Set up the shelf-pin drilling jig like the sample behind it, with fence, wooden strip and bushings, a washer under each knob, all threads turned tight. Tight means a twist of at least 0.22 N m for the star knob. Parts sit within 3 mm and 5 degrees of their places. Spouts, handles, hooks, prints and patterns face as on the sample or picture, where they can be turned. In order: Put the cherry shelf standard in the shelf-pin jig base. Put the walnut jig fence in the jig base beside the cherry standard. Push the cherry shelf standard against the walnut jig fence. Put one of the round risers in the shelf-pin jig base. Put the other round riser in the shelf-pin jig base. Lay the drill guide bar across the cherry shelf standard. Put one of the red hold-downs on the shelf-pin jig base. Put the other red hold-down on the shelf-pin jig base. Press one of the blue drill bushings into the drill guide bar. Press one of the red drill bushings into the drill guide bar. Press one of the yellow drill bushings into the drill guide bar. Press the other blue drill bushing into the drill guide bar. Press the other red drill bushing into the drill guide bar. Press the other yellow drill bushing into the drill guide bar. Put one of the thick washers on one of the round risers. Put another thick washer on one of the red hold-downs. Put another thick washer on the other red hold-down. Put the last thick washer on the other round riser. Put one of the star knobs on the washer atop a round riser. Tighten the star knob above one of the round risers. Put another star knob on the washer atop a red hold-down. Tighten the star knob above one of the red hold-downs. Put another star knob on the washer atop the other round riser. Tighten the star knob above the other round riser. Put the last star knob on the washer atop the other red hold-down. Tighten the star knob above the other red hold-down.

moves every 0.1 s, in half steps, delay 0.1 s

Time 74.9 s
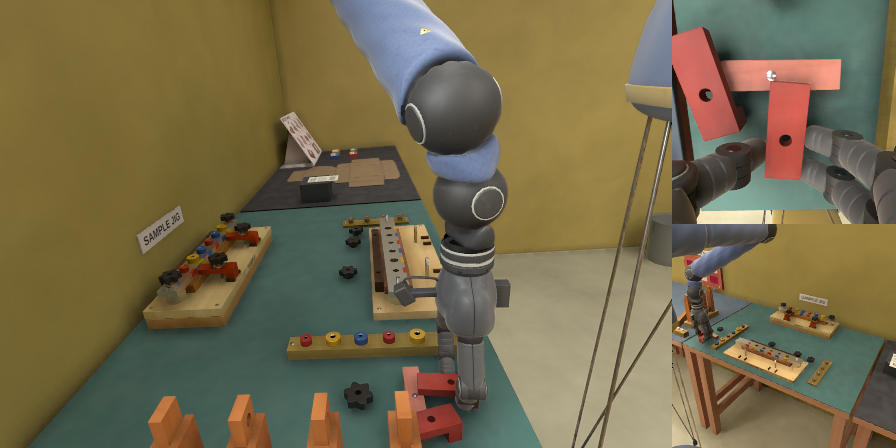C521 R533597350499600500514500599025t500476676i515524678m485523678e507451436

R502490501t500529486i500476491m500476490
R502478501t500529486m500476490
R503464516i500476491m500475490
R507454541500498500500
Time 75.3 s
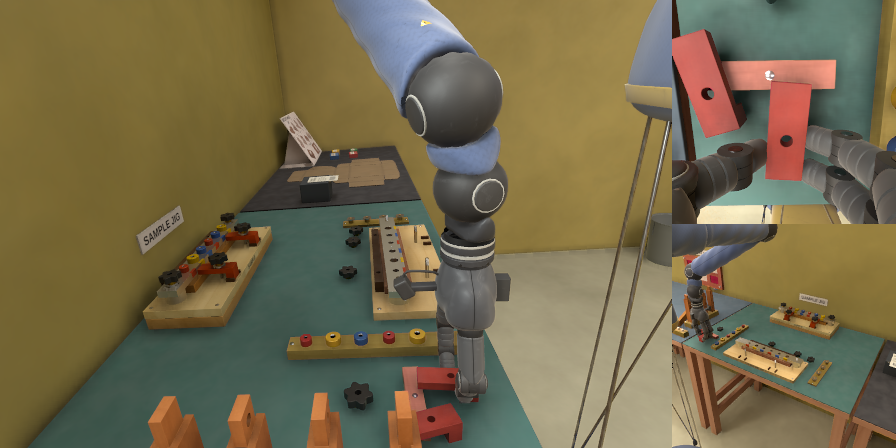C521 R533593352499600500514500599023t500477676i515524678m485523678e507448438

R510454565
R512460585500498500500e506454583
R515466595501496498500e512462591
R514470597501496498500e517468595
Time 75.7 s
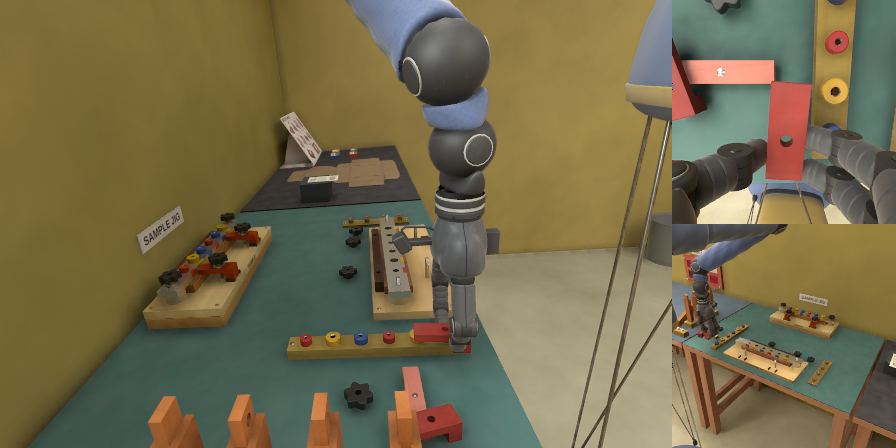C521 R534585366499600500512500599023t500477676i515524678m485523678e507441450

R514478597501496498500e522470599
R514480597
R514484597501496498500
R513486598
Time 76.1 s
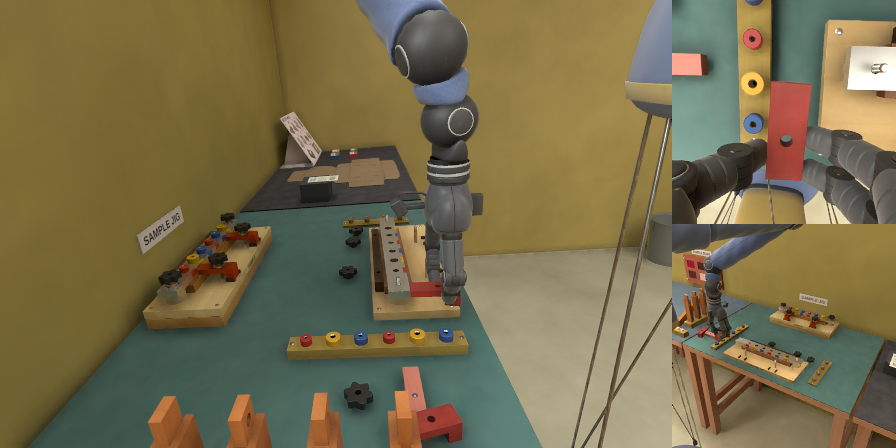C521 R537581388499600500510501600023t500477676i515524678m485523678e512434471

R513486598502496501500
R516488597502496501500e546474602
R515490595501496498500
R512492591
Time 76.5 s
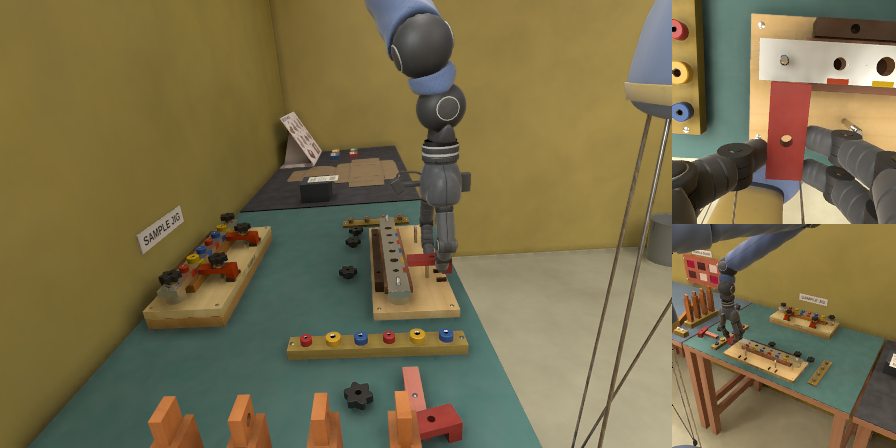C521 R540578413500600499506501600023t500477676i515524678m485523678e524428499

R511496576502498501500
R508502554502498501500e549524577
R506502530e540536561
hold
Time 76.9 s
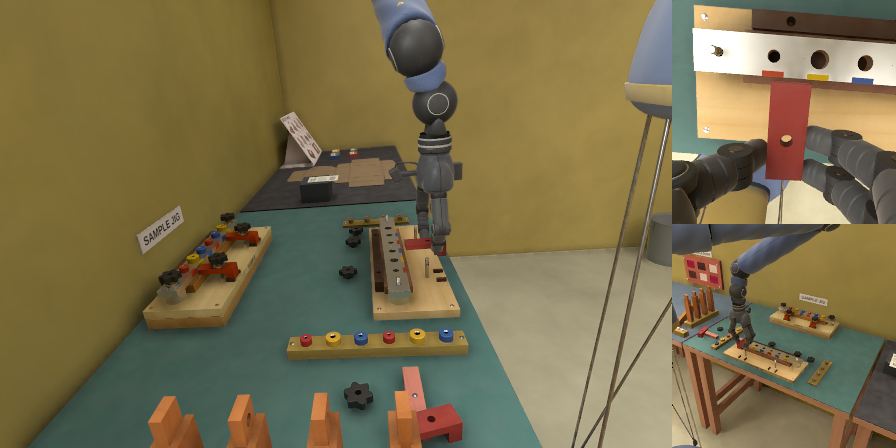C521 R541578425500600500505500600023t500477676i515524678m485523678e532429512

R501498498
hold
hold
R501500498
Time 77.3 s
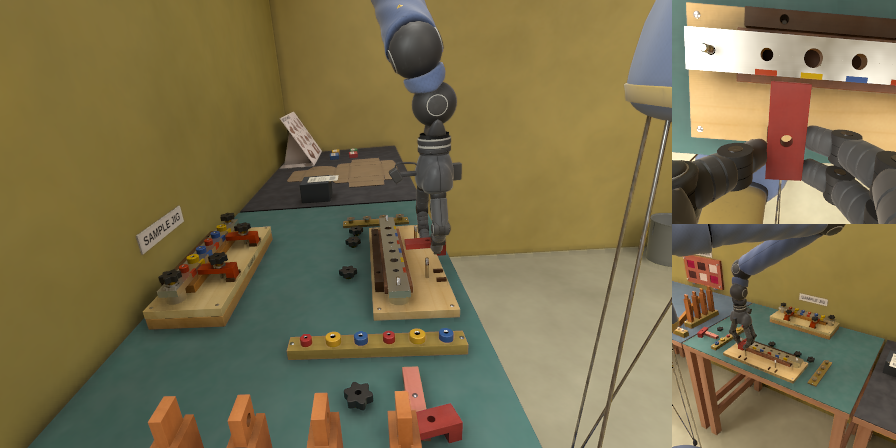C521 R542578426500600500505500600023t500477676i515524678m485523678e534432515

R501504498502500501500e507522511
R501506498504500501500e504534508
R501508496504500501500e502532505
R499508496e501528504
